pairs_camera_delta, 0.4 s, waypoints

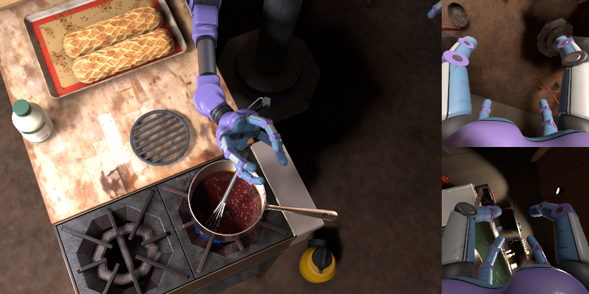R 114 39 1313, 54 63 -55, -77 11 -63, 87, tips 0 -53 179, 53 0 179, 0 53 179, -53 0 179. L 710 -389 1506, -2 35 93, -99 9 -6, 195, tips 0 110 179, 110 0 179, 0 -110 179, -110 0 179. Camera 1494, 2 -36 -93

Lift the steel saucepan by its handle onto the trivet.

R: position x=+36 y=+39 z=+7 rotation rx=+9.9 ry=+25.9 rz=+4.0 grip=+1 thumb thumb_x=+0 thumb_y=+0 thumb_z=+0 index index_x=+0 index_y=+0 index_z=+0 middle middle_x=+0 middle_y=+0 middle_z=+0 ring ring_x=+0 ring_y=+0 ring_z=+0 | L: position x=+0 y=+0 z=+0 rotation rx=-0.1 ry=-0.1 rz=+0.0
